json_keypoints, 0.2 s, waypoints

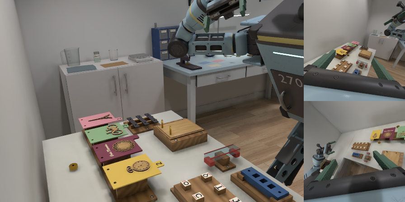R 355 -134 398, 56 68 -47, 55 -73 -39, 110. L 433 293 285, 47 -87 -13, -88 -45 -17, 110. Base. Camera 914 543 451, -37 -86 -35, -91 42 -6
{"right": {"points": [286.9, -215.6, 454.8, 318.7, -86.5, 423.7, 390.7, -182.0, 372.7]}, "left": {"points": [376.6, 397.4, 300.9, 376.4, 263.6, 274.0, 490.4, 322.2, 295.8]}, "base": [0.0, 0.0, 0.000]}

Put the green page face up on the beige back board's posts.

{"right": {"points": [286.2, -216.4, 454.9, 318.0, -87.3, 423.9, 390.0, -182.8, 372.9]}, "left": {"points": [376.0, 396.7, 301.5, 375.7, 262.9, 274.5, 489.7, 321.4, 296.4]}, "base": [19.0, 21.6, 0.000]}
